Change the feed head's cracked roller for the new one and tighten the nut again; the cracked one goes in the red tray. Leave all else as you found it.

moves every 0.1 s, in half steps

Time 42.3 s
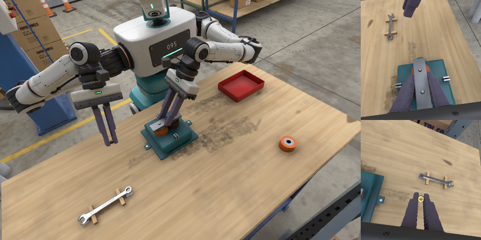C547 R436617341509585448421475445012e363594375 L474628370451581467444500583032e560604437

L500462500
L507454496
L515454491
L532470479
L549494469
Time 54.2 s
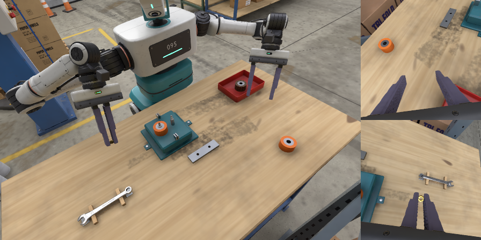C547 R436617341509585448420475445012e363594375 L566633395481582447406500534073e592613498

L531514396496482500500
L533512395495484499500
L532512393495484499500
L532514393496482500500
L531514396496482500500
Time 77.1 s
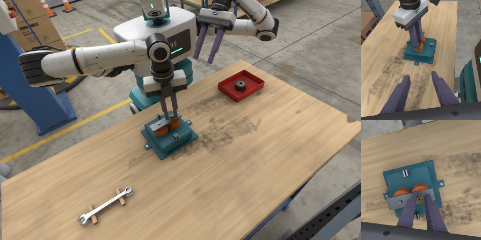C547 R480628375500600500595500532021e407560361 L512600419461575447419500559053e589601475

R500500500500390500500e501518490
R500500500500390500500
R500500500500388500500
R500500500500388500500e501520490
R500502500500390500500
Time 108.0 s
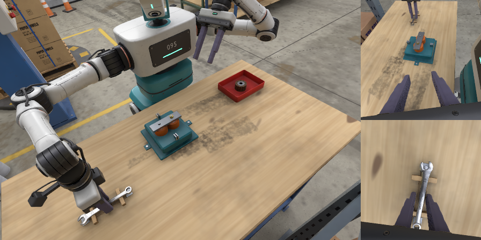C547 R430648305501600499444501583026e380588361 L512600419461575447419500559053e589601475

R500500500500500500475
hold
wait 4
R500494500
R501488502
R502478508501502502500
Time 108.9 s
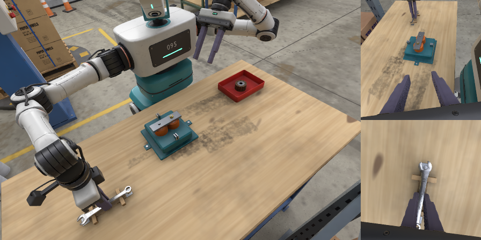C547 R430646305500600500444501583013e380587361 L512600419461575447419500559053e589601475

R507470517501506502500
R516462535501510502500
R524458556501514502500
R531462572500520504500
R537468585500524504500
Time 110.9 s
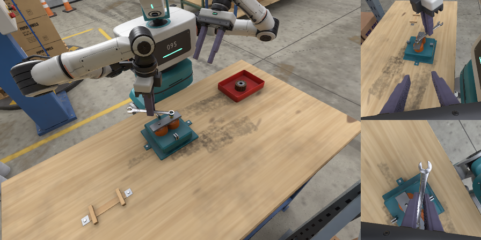C547 R462623377488599501509500600013e398566360 L512600419461575447419500559053e589601475

hold
hold
hold
R499504498
R499508498500498500500
R500510500
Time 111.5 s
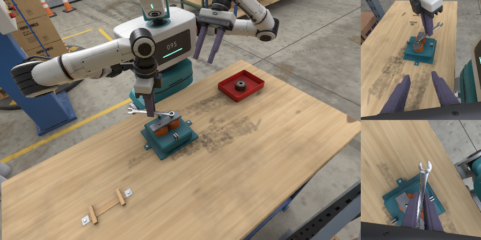C547 R463624377487599501510500599013e398566360 L512600419461575447419500559053e589601475

R500510500
hold
R497502499
R496500500
R494500501
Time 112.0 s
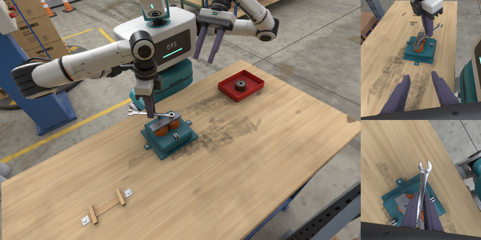C547 R462625377488599501509500600013e398567359 L512600419461575447419500559053e589601475

R496504500500500496500
R497506499499500491500
R498508501498500489500
R498508501498500489500
R500508500499500491500
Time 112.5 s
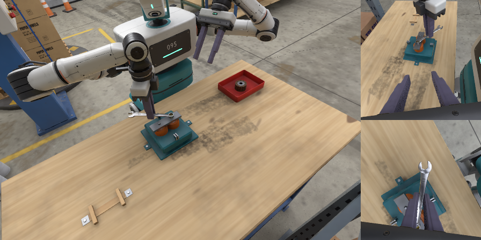C547 R462627377496600499510501600013e392570360 L512600419461575447419500559053e589601475

R500508500500500493500
R500508500500500496500
hold
R500502500500500500500
hold
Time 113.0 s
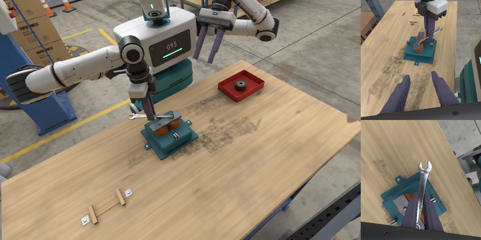C547 R462629377500600499509501600013e390572360 L512600419461575447419500559053e589601475

hold
hold
R500500504500506500500
R502500508500512500500
R503498512500520500500
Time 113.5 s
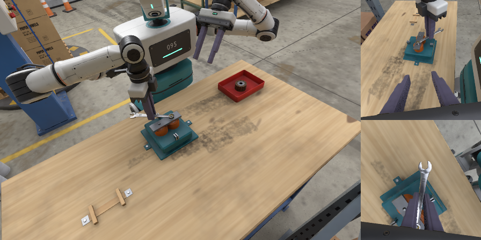C547 R462629378500600499514501599013e390572360 L512600419461575447419500559053e589601475

R504498519500528500500
R506500522502536499500
R507500524502538499500e508480505
R510500524502538499500
R512500523501538497500
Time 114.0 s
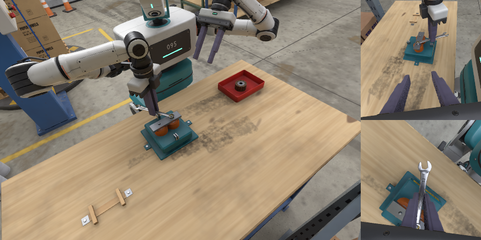C547 R464629384499600499546501589013e393567361 L512600419461575447419500559053e589601475

R513500522501538497500
R515500521502538499500
R517500520502540499500
R518500519502540499500
R520500518501540497500
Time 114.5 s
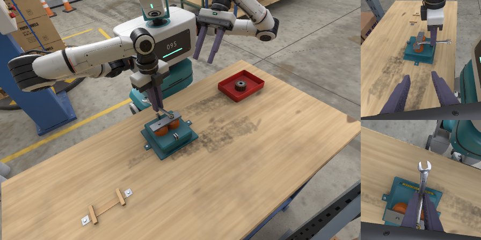C547 R468629389499600499573502568013e398562361 L512600419461575447419500559053e589601475

R522500517501540497500
R522500517501540497500e521476508
R523500515501536497500e518478508
R519500512501530497500e513486506
R514500508502522496500e509494504
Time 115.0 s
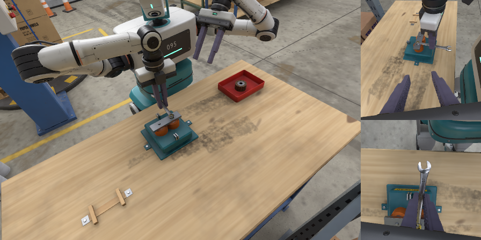C547 R471629392498600498588502547013e404557363 L512600419461575447419500559053e589601475

R510500506
hold
R506500503502506499500
hold
hold
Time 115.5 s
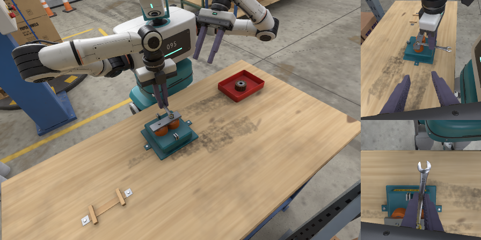C547 R472629392498600499590502544013e404557363 L512600419461575447419500559053e589601475

R509500504501510497500
R513500506501516497500
R518500508502526496500
R524500509502532496500
R527500510501536497500
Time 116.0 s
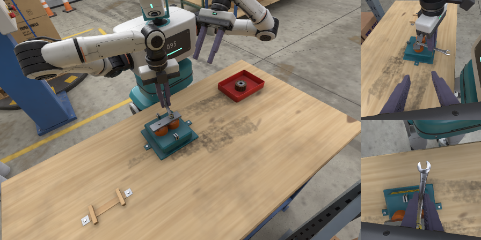C547 R474629393499600499595502531013e407555364 L512600419461575447419500559053e589601475

R530500508501540497500
R531500505502540496500
R531500505502540496500
R532500502501540497500
R531500501500536496500e514482512
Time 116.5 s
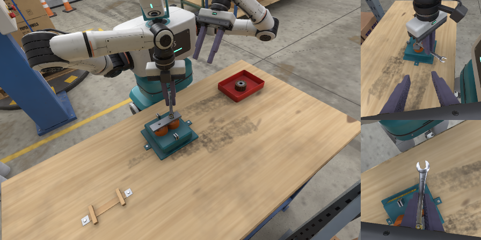C547 R480629394497600499600503498014e413551365 L512600419461575447419500559053e589601475

R528498500501530495500
R525498499501522495500
hold
hold
R516498500500508493500
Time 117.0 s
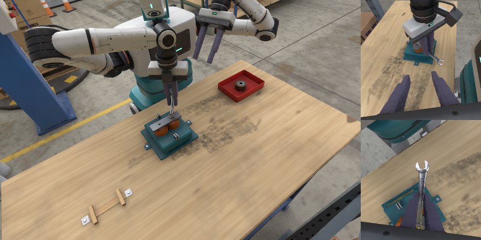C547 R481629394497600500599503488014e415549367 L512600419461575447419500559053e589601475

hold
hold
R507498500500492496500
R500498500500480496500
R496498500500480496500
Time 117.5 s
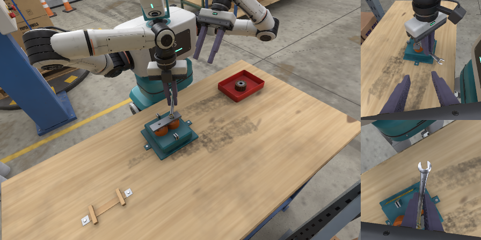C547 R481629394498600499600502495013e414550366 L512600419461575447419500559053e589601475

R493498500501484497500
R496498500
R498496501
R500494500
R500490500500498500500
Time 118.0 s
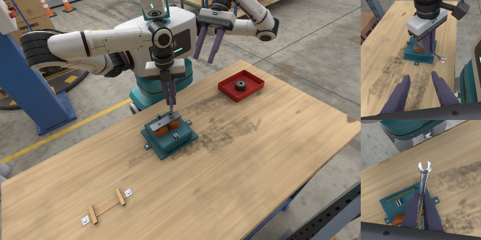C547 R480628394499600500600501502013e412551366 L512600419461575447419500559053e589601475

R500488500
R500490500
R500494500
hold
hold
hold
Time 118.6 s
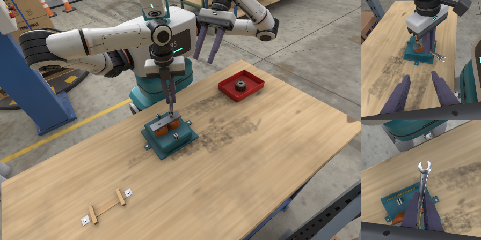C547 R480626394500600500600500503013e411551366 L512600419461575447419500559053e589601475

R500490500
R499478498
R498464497500498500500
R495456491500494500500
R489462481500486500500
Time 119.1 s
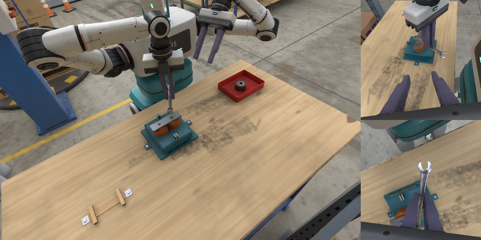C547 R479619393500600500600500505013e409550367 L512600419461575447419500559053e589601475

R482474469501480502500
R476492456500472500500
R472508449500466500500
R470516446498462501500e464534486
R470518446498462501500e464534491
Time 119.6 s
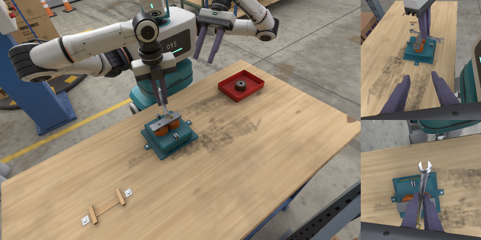C547 R473618381500600500595500532013e400557364 L512600419461575447419500559053e589601475

R470518446498462501500e464536491
R469518444500462500500
R469518444500462500500
R469516444498462501500
R469516444498462501500
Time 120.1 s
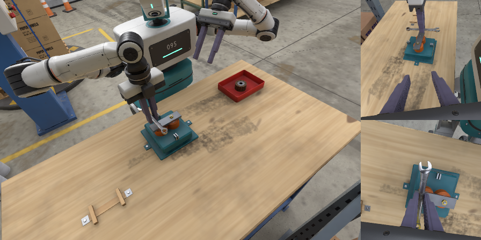C547 R464623366500600500577500564013e391568362 L512600419461575447419500559053e589601475

R472518445498462501500
R472518445498462501500
R470516446500462500500
R469516444500462500500
R469518444498462501500e476518507
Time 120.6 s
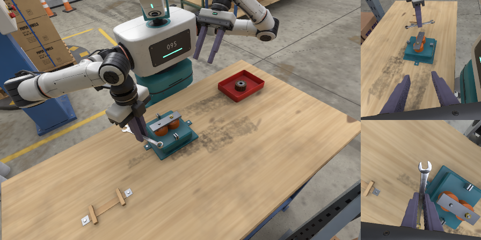C547 R456627351500600500549500587013e384577362 L512600419461575447419500559053e589601475

R470518446498460501500
R470516446497460499500
R469518444500462500500
R469518444500462500500
R470518446498462501500
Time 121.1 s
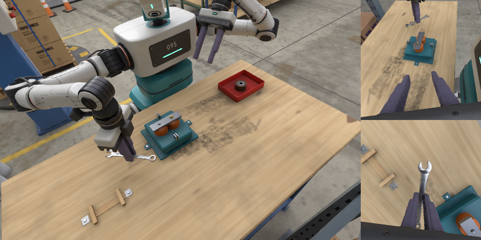C547 R448632337500600500519500598013e379582363 L512600419461575447419500559053e589601475

R470516446498462501500
R469516444498462501500
R471518443498462501500
R471518443498462501500
R470516446500460500500
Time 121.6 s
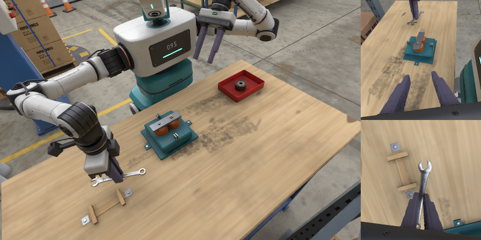C547 R439638320500600499479501598013e379585363 L512600419461575447419500559053e589601475

R470516446500460500500e502500499
R471518447498462501500e505496497
R474522453498468501500
R479526461498474501500
R485528471498482501500
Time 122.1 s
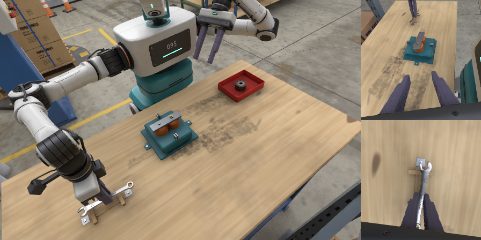C547 R432643308500600500451500587013e380585362 L512600419461575447419500559053e589601475

R491524485498488501500
R496518493
R499510498499498498532
R500506500
hold
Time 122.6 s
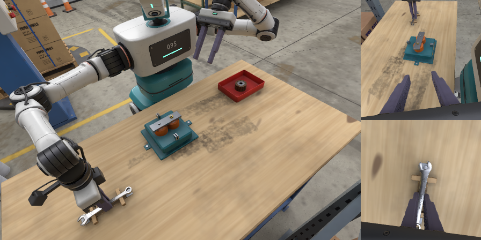C547 R430648305500600498444502583013e380587361 L512600419461575447419500559053e589601475

hold
hold
hold
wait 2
R500490500
R501478502
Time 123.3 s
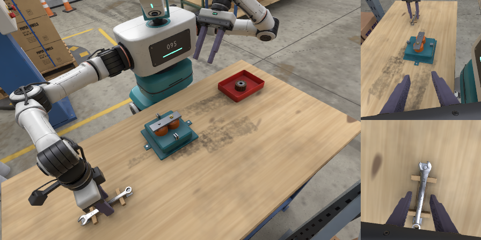C547 R430647305500600499444501583045e380587361 L512600419461575447419500559053e589601475

R500466504495500499500
R500456507488500500535
R498448515481500500500
R499444522473500497500
R496446525467500496500
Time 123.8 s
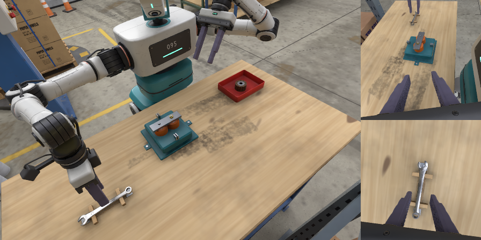C547 R430635308501599484444514582055e373587366 L512600419461575447419500559053e589601475

R497448527466500497500
R497448527466500497500
R499448526467500496500
R498454524470500497500
R499462522474500499500
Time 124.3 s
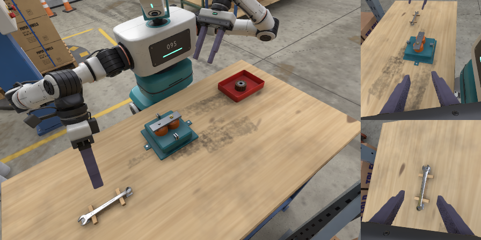C547 R430621315505588453445541573080e364593374 L512600419461575447419500559053e589601475

R499472514481500500500
R499482510490500499500
R499492505497500499500
hold
hold
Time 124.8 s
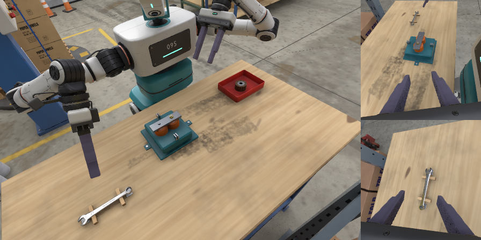C547 R429616318505583445446549568080e362594376 L512600419461575447419500559053e589601475

hold
hold
hold
hold
hold
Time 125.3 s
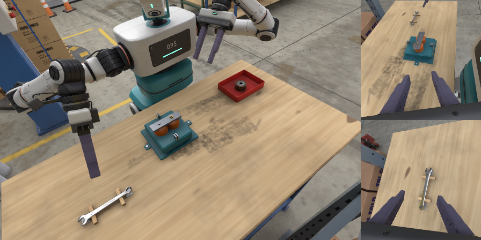C547 R429616318505583445446548569080e362594375 L512600419461575447419500559053e589601475

hold
hold
hold
hold
hold
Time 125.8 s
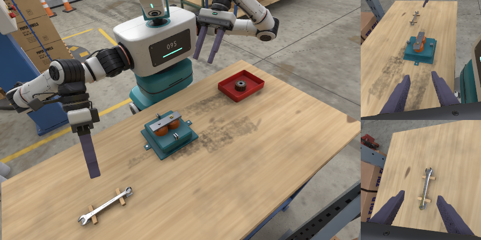C547 R429616318505583445446548569080e362594375 L512600419461575447419500559053e589601475

done
